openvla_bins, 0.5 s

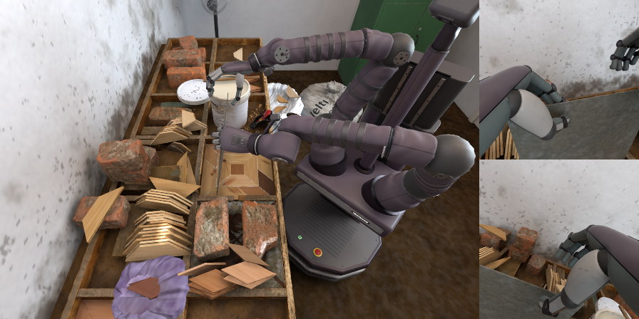R -63 -227 901, -43 74 52, -90 -33 -28, 71, tips 15 -3 139, 21 83 140, 4 82 140, -13 80 136, -27 86 121. L -52 -81 846, -36 -5 93, 90 24 36, 0, tips 15 -35 139, 21 -46 141, 4 -45 140, -12 -44 136, -27 -45 120. Camera 892, 0 -63 -78

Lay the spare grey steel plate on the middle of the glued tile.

92 91 131 128 128 128 156 128 128 128 128 128 128 128 128 128 128 131 127 128 128 128 203 147 152 144 105 156 0 128 128 128 128 128 128 128 128 128 128 128 128 128 128 128
